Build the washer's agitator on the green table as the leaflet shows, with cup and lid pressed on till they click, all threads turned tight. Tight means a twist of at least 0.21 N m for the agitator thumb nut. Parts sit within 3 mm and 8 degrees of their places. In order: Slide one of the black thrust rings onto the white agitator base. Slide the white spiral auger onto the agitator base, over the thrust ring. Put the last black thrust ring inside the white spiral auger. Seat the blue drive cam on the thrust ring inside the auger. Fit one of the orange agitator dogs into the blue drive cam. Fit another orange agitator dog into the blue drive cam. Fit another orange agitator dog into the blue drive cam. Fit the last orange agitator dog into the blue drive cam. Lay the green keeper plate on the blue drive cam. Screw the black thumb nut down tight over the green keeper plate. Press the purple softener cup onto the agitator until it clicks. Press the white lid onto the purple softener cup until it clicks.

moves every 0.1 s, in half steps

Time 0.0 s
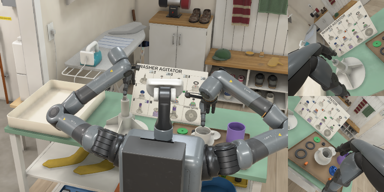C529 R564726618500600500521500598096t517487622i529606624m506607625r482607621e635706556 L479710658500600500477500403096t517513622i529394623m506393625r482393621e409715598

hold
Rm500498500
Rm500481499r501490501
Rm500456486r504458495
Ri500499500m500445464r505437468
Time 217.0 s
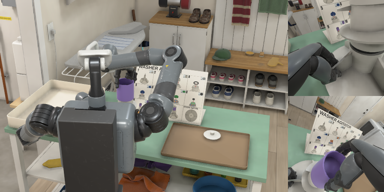C529 R472723697501600500575499566081t515498624i528595625m506597624r486543556e529661630 L454785704543588481459501409000t517462623i524446624m506446624r487446620e365753623

hold
Rt502527500i499486501m500487500
Rt500501500i500499500m500499500
Rt500499500i500501500m500501500
Rt500499500i500501500m500501500
Rt500499500i500502500m500502500
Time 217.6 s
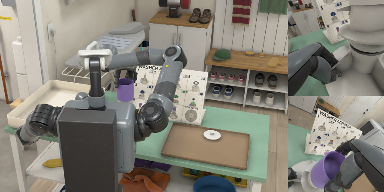C529 R472722697501600500575499566086t515495623i528597624m506599624r486543556e529661630 L454785705543588481459501409000t517462623i524446624m506446624r487446620e365753623

Rt500499500i500502500m500502500
Rt501496500i500503501m500505500r500499504
Rt502495500m500503500r500498506
R500502500t502497500i500502500m500501500r500498507
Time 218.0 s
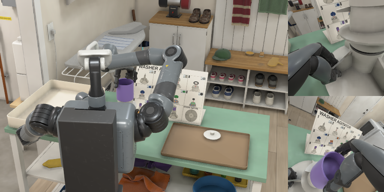C529 R472722697501600500575499566095t516491623i529602625m506604625r487541560e529661630 L454785704543588481459501409000t517462623i524446624m506446624r487446620e365753623

Rt501500500r500499505
Rr500500504
hold
R500490500i500502499 Lt507463479
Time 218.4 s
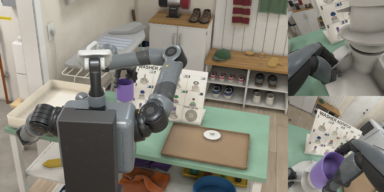C529 R472722697501600500575499566095t517491623i529601625m506603624r487540566e529661630 L454785704543588481459501409000t517462623i524446624m506446624r487446620e365753623

R500472500r500500501
R500458500
R500454500i500503499e495480488
R500464500
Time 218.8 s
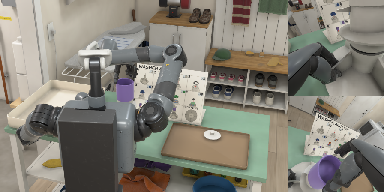C529 R472714696501600500575499566093t517491623i528599626m506603624r487540567e529658629 L454785704543588481459501409000t517462623i524446624m506446624r487446620e365753623

hold
hold
R499500502
hold
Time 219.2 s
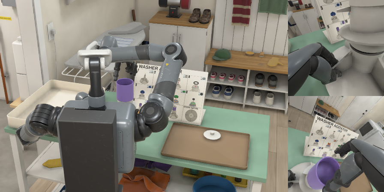C529 R472712697501600500575499566094t517491623i528600625m506603624r487540567e529657628 L454785704543588481459501409000t517462623i524446624m506446624r487446620e365753623

R506490500500502500500t500508501i500497499m500494500
R519476497500506500500t500514501i499492499m500489500
R545474495500510500500t500513500i499491499m500488500
R574486493500514500500t500510499i499491499m500488500
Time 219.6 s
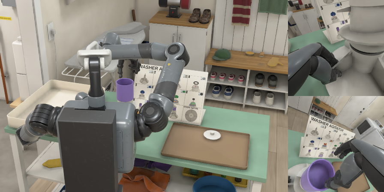C529 R479708696501600501579499562070t517505624i528591625m506591624r487540567e532656626 L454785704543588481459501409000t517462623i524446624m506446624r487446620e365753623

R600506490500518500500t500510500i499489500m500488500
R613524487500520500500t500513500i499488500m500488500e568508462
R620534487498520499500t500512500i499488500m500488500e567512460
R615540488498520499500t500504500i500498500m500498500e564520461
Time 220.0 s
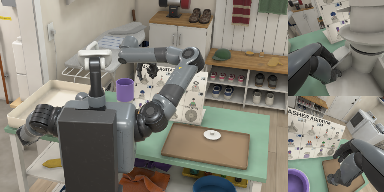C529 R503713693500600500587500549042t517518624i526577625m506577625r487540567e546658618 L454785704543588481459501409000t517462623i524446624m506446624r487446620e364753623

R613546489501522498500t501518497i499491499m500492498r500500498e559524464
R613550487501522498500t500501500i500496500m500497500r500499500e556526463
R613552487500520500500t500506499i500495499m500495499r500500499e552528462
R611556488498520499500t499494501i500501500m500500501r500500501
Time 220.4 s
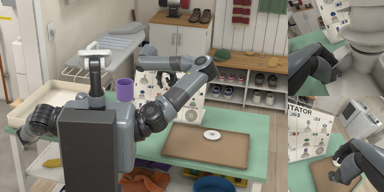C529 R528724690500600500594500535031t517524623i526572624m506572624r487540566e559664610 L454785704543588481459501409000t517462623i524446624m506446624r487446620e365753623

R607556487498520499500
R606558489500522500500i500501501
R607560487501522498500
R605564487501520498500e526524474
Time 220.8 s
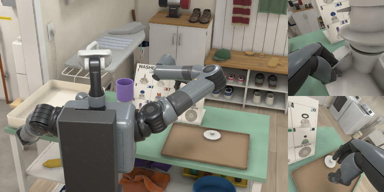C529 R550737687501600500598500520036t516521623i526573625m506573625r487540567e567671603 L454785704543588481459501409000t517462623i524446624m506446624r487446620e365753623

R603566488500520500500e520522479
R603568488500520500500e517522484
R598570489501520498500
R596574491501520498500
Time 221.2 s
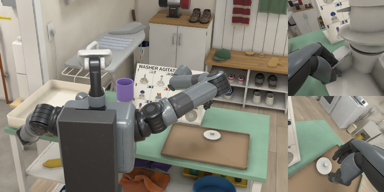C529 R572752684500600499600500505036t516521623i526573625m506573625r487540567e571676599 L454785704543588481459501409000t517462623i524446624m506446624r487446620e365753623

R589576491500520500500
R579578490500520500500
R558572493501516498500
R534562497502512499500
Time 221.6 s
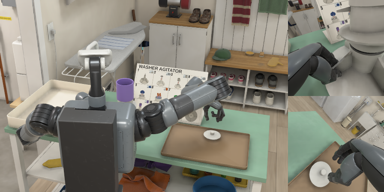C529 R588768683500600499600500492036t516521623i526573625m506573625r487540567e572682601 L454785704543588481459501409000t517462623i524446624m506446624r487446620e365753623

R517544498502508499500e495510517
R506518500
R500502500500500500500
hold
